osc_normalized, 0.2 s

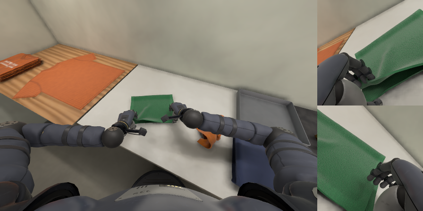R 464 -80 48, 15 11 -98, 98 10 16, 60, tips 15 9 124, 21 84 125, 4 84 125, -13 85 122, -28 87 109. L 424 133 45, 27 -9 -96, -96 -3 -27, 37, tips 15 -21 124, 21 -71 125, 4 -75 125, -13 -72 122, -28 -73 109. Base. Head 0 52. Camera 126 0 567, 62 0 -78, 0 -100 0

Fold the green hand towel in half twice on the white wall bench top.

[0.000, 0.000, 0.000, 0.000, 0.000, 0.000, -0.25, 0.000, 0.000, 0.000, 0.000, 0.000, 0.000, 0.000, 0.000, 0.000, 0.000, 0.000, 0.000, 0.000, 0.000, 0.000, 0.027, 0.001, -0.007, 0.015, -0.083, 0.000, 0.50, -0.001, -0.048, 0.002, 0.000, 0.012, 0.000, -0.001, 0.056, 0.002, 0.000, 0.022, 0.000, 0.000, 0.023, 0.001, 0.000, 0.000, 0.000, 0.000, 0.000]
